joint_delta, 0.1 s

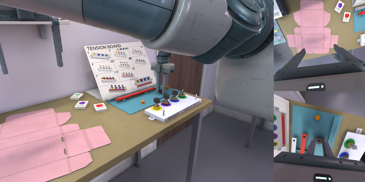R joints 80 35 -92 103 -100 85 -31, 590 -158 17, 0 0 -100, -99 -16 0, 27. L joints 138 74 -123 113 106 -98 36, 471 473 270, 0 0 -100, 0 -100 0, 128. Torso joints 671. Base. Camera -106 539 380, 75 -56 -35, -60 -80 0

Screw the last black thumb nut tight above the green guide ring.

R526507503514525509295473 L500500500501500500500500 B500500500
